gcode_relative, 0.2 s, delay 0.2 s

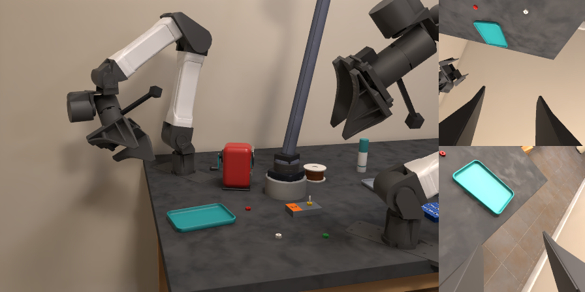R 268 -208 125, 26 76 -59, 77 21 61, 72. L 138 200 222, 51 -59 -62, 70 71 -11, 62. Camera 841 527 392, -72 -64 -27, -66 75 1

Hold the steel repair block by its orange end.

T1 G91 G1 X-11.5 Y21.6 Z-3.8 A-2.0 B-7.8 C13.3 S69.0
T2 G91 G1 X-17.5 Y-7.6 Z-0.1 A3.9 B-3.1 C-15.4 S58.0
